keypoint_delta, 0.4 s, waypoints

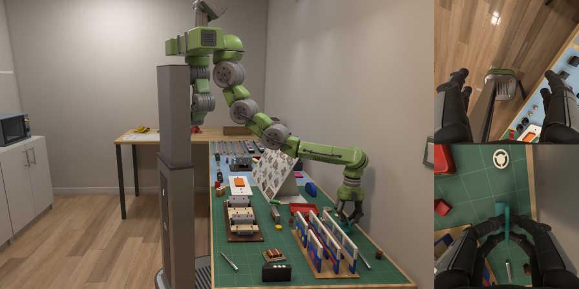R 515 559 1035, 0 100 -1, 99 0 -16, 1, tips 18 -7 145, 18 10 146, -18 9 146, -18 -8 145. L -259 401 1938, 0 100 0, 91 0 41, 126, tips 18 74 147, 18 -74 147, -18 -74 147, -18 74 147. Base. Camera 1407, 0 24 97, 100 0 0

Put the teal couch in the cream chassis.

R500453499503501498495501503t500533476i500453461m500454462r500545462 L500500500500500500500500500 B500500500
